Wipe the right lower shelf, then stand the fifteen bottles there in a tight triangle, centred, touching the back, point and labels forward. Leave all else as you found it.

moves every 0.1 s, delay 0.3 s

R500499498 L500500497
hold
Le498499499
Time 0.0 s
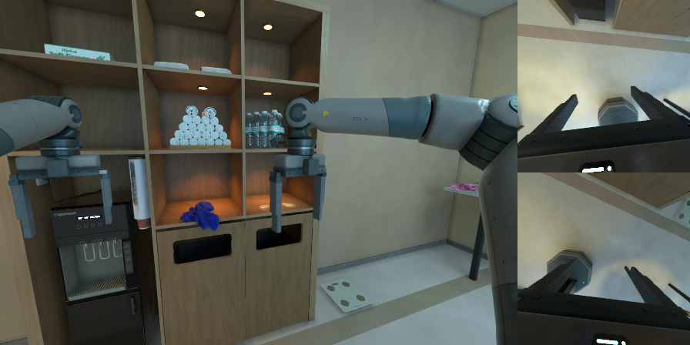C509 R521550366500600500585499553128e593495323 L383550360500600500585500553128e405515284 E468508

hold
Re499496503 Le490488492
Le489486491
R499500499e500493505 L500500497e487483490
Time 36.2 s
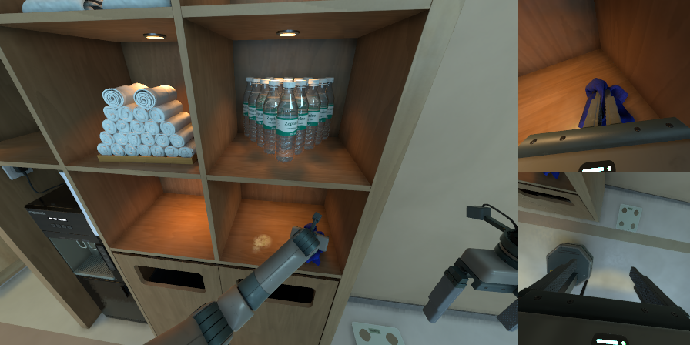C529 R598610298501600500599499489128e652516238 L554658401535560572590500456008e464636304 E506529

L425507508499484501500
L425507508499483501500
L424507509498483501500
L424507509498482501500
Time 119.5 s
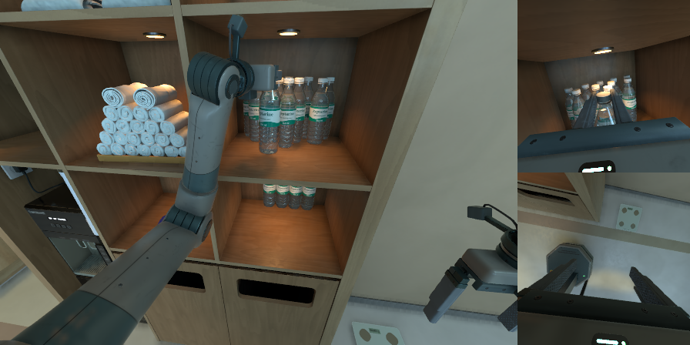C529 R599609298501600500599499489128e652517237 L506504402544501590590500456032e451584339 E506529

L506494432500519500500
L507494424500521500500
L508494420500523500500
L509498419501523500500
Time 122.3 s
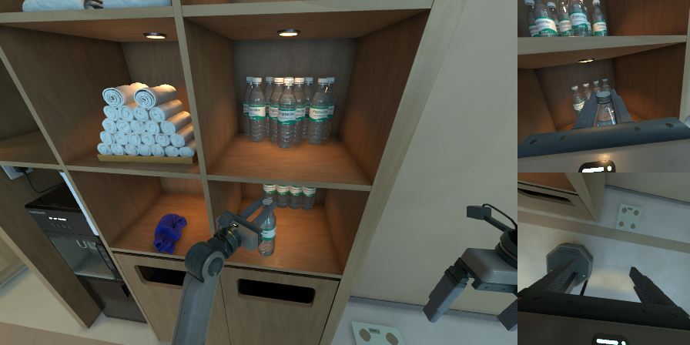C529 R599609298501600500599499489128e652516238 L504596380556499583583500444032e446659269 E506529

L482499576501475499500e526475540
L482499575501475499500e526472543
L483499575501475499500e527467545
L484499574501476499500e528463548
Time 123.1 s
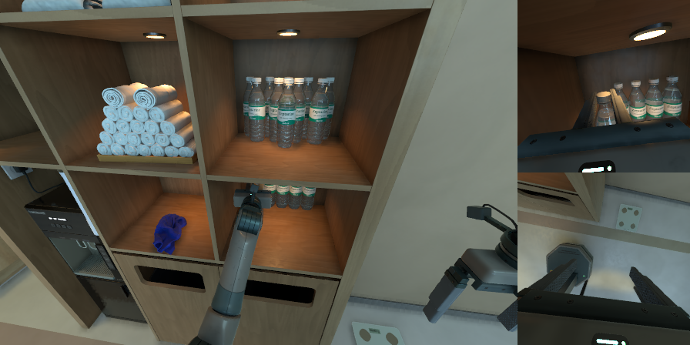C529 R599610298501600500599499489128e652516237 L493601430506498600600500494032e464646291 E506529

L503498552e503453546
L505497542
L505497531
L504497522
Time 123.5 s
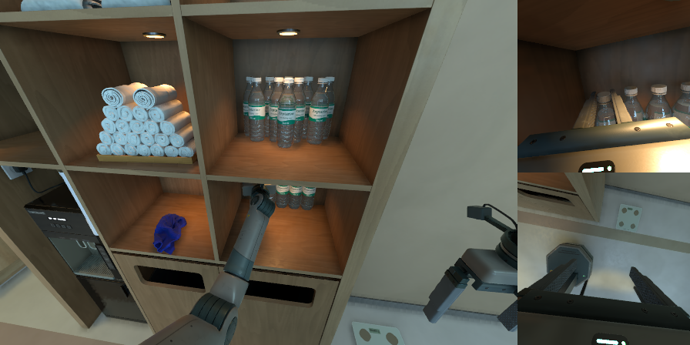C529 R599609298501600500599499489128e652516237 L493603451490498599599500510032e467632307 E506529

L501498512500500499500
L500500504
hold
L500498498
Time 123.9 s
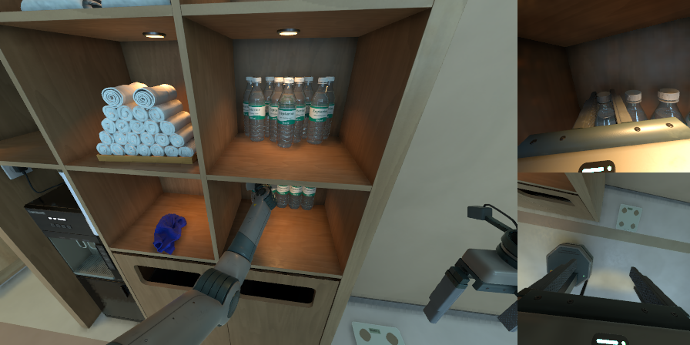C529 R599609297501600500599499489128e652516237 L495604461488497599599500512032e469621316 E506529

hold
hold
L499498499500500500500
hold
hold
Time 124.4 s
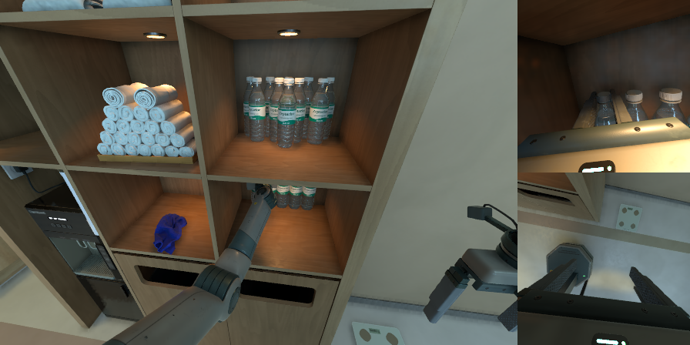C529 R599609298501600500599499489128e653517237 L495604462488498599599500512032e469619318 E506529

hold
L499499499500500499515
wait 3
L498498495
L499498487
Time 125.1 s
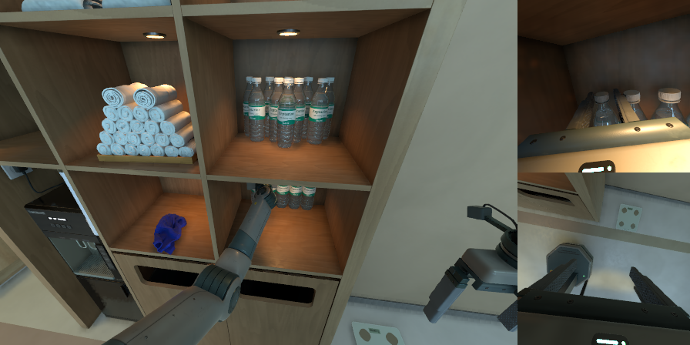C529 R599609298501600500599499489128e652516237 L495605462489498599599500511047e469619318 E506529

L502498474499500499507
L504497458498501500500e495531475
L507495444498503500500e488540468
L510495434499507500500e481545463
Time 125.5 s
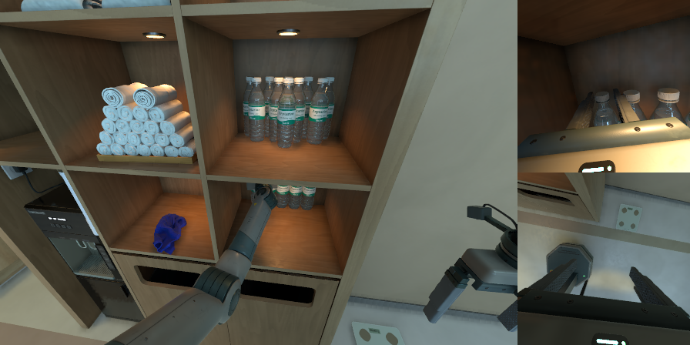C529 R599609298501600500599499489128e652516237 L495605460488498599599500512047e469620317 E506529

L514495428499510500500e479545459
L515494426500513500500
L516493425500514500500
L516493425501514500500
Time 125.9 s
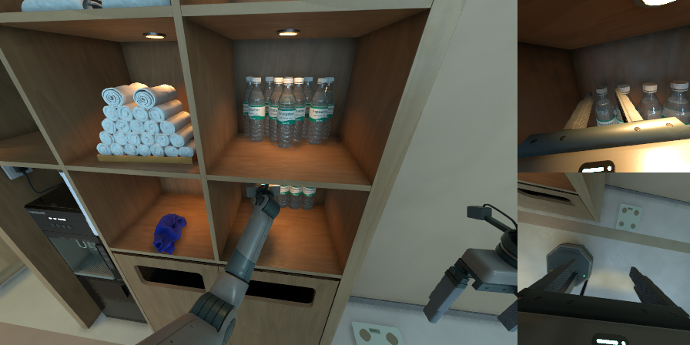C529 R599609298501600500599499489128e652516237 L497604444493500600600500507054e466632308 E506529

L516492424501514500500e472530464
L516493424501514500500e471526466
L516493424500514500500e471523468
L516493424500514500500e473520469
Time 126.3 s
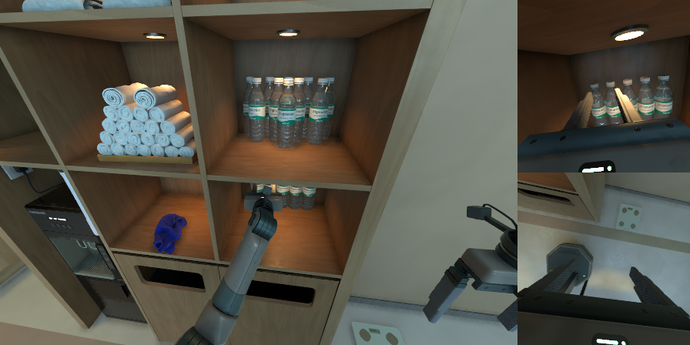C529 R599609298501600500599499489128e652516237 L503602420507501600600500493054e458645295 E506529

L516493424500514500500
L516493424501514500500
L517492424501515500500
L518488425500515500500
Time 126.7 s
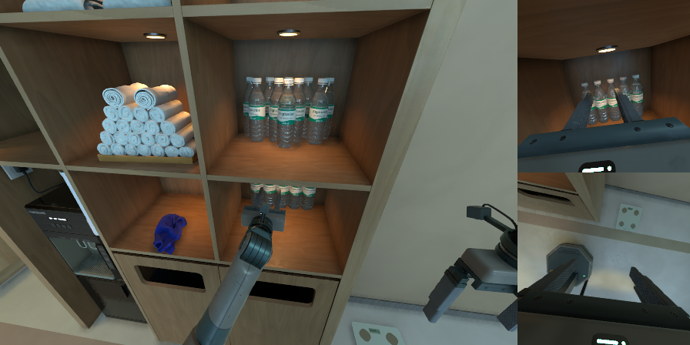C529 R599609298501600500599499489128e652516238 L508600397522501597598500478054e449653284 E506529

L521481428500517500500e482505491
L525471434500519500500e488498508
L529461443500520500500e494490527
L533449455500521500500
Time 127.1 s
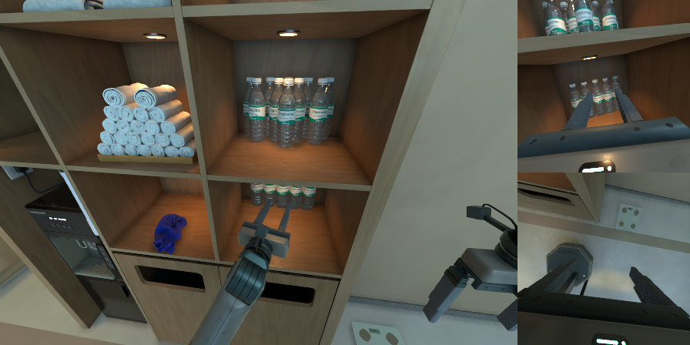C529 R599609298501600500599499489128e652516238 L513597373537500593593500463054e443658274 E506529

L535441466500521500500
L535435478500520500500
L533431486500518500500
L528428492501516500500
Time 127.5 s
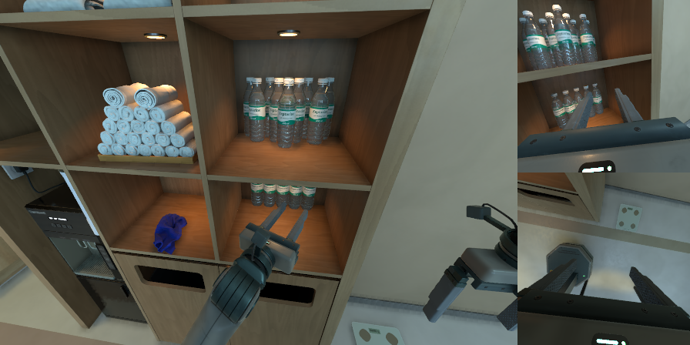C529 R599609298501600500599499489128e652516238 L523585356556500583583500444054e441656279 E506529

L521427495501513500500
L512426498
L503425502500502500500
L492426508500496500500
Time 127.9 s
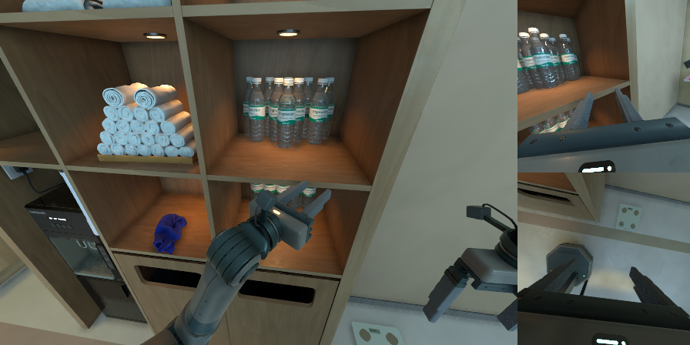C529 R599610298501600500599499489128e652516238 L533563351571500571571500429054e449642301 E506529

L483429516500490500500
L477434528500486500500
L474442540500484500500
L474451552500483499500
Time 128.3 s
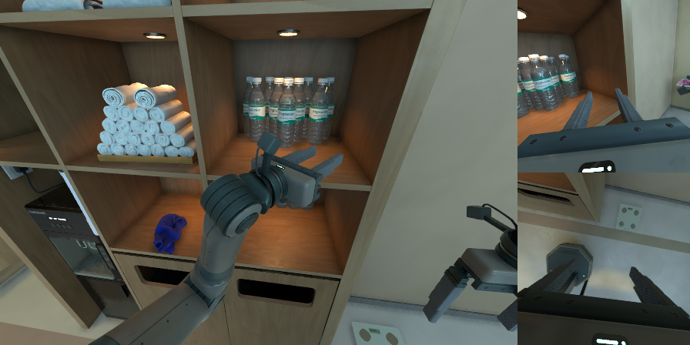C529 R599609298501600500599499489128e652516238 L534540353572500569569500428054e459622319 E506529

L475460560500483499500
L477468566501484499500
L479474569501484500500
L480480572501485500500
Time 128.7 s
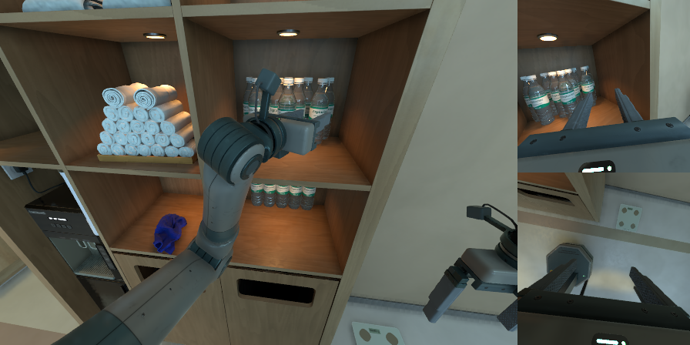C529 R599609298501600500599499489128e652516238 L527522366560501580580500440054e464602330 E506529

L482485571500486500500e489482509
L483488567500487500500
L485490559501488500500
L488492545501491500500
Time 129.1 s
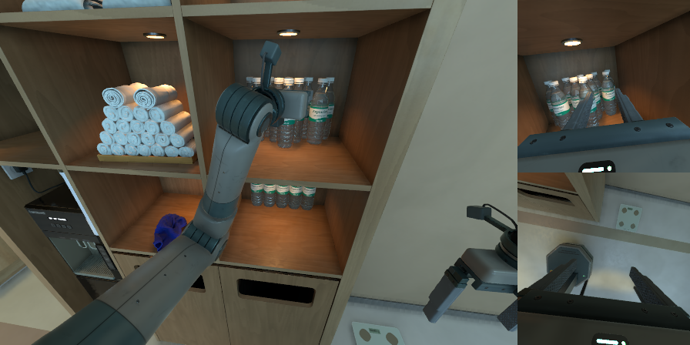C529 R599609298501600500599499489128e652516237 L521513391544501590590500456054e460591336 E506529

L492495532501494500500
L494497520501496500500
L496498511
L497498505
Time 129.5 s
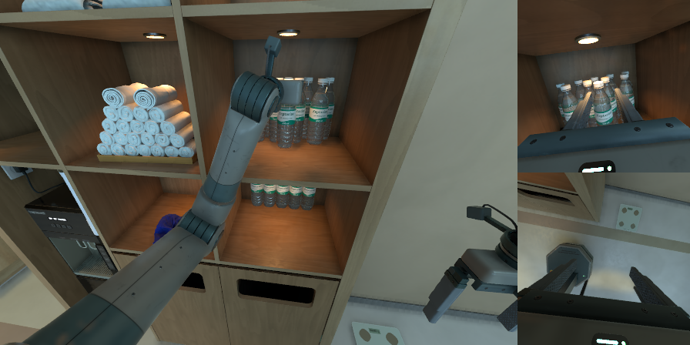C529 R599610298501600500599499489128e652516237 L517511407534501594594500466054e459587337 E506529

L498499502500499499500
L498499500
hold
L499499498500500500500
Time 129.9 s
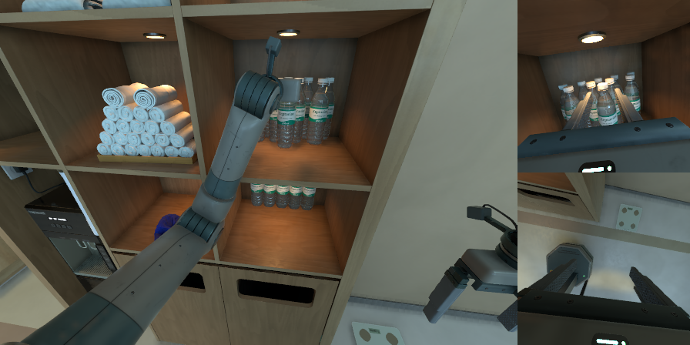C529 R599610298501600500599499489128e652517237 L517511411532500595595500468054e458586338 E506529

hold
L500498503
L502498509
L505497520
L509497529
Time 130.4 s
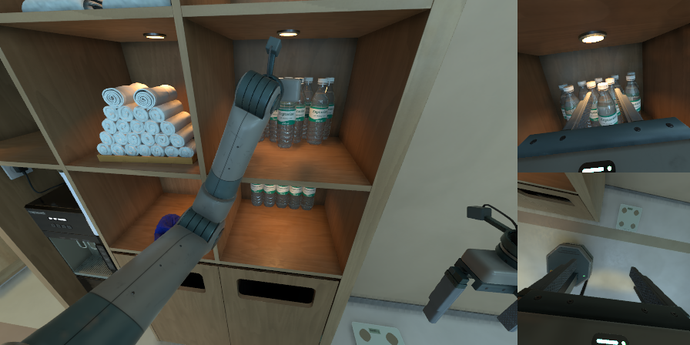C529 R599610298501600500599499489128e652516237 L517511411532500595595500468054e459586337 E506529

L510496534
L510497533
L507497527
L505498520
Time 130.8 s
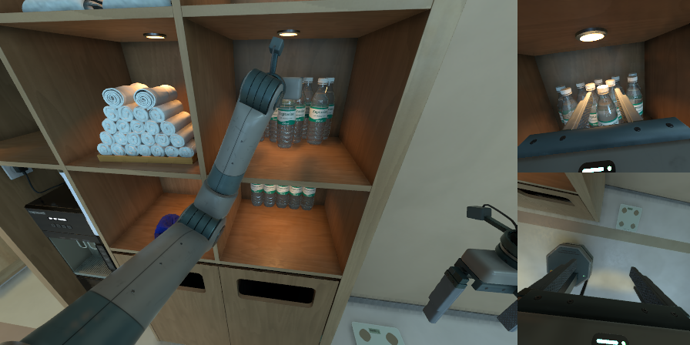C529 R599610298501600500599499489128e652516237 L519510418532501595595500468054e460584338 E506529

L503498514
L501498509
L500499504
hold
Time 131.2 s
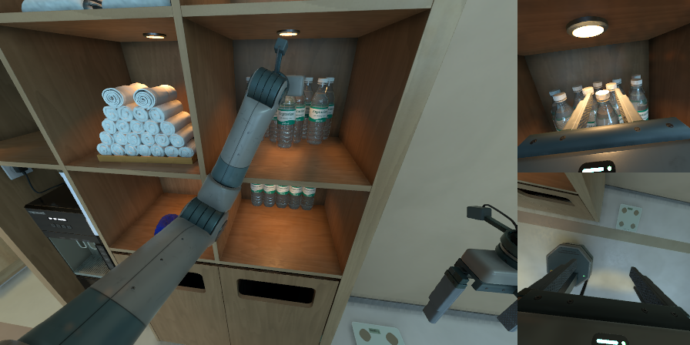C529 R599610298501600500599499489128e652516237 L522510427532501595595500468054e461581338 E506529

hold
L499499499500500500472
hold
hold
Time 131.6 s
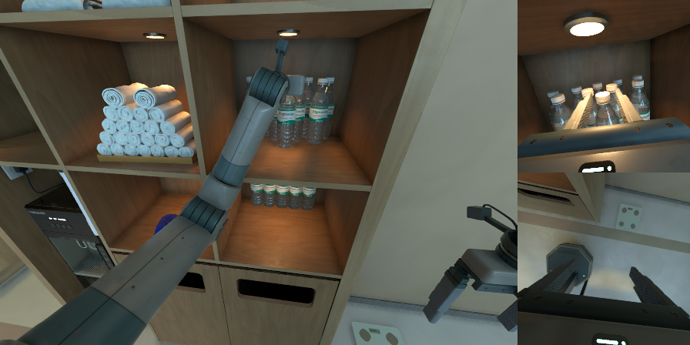C529 R599610298501600500599499489128e652516237 L523510429532500595595500468054e462580338 E506529

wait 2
L498494497500500500492
L498489496
L497485488
L495482478
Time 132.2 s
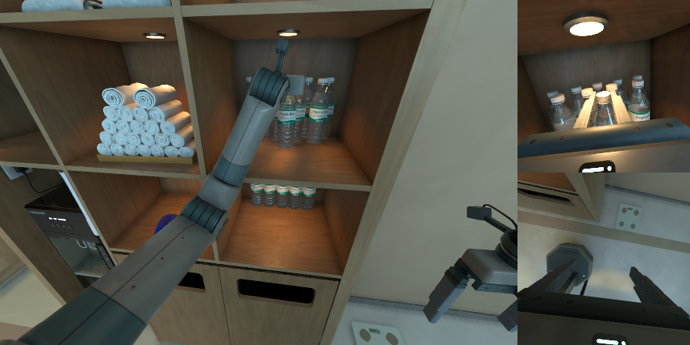C529 R599610298501600500599499489128e652516237 L523510429532501595595500468032e462579338 E506529

L494485467501501500500
L493489461
L494494464e496509499
L495497472
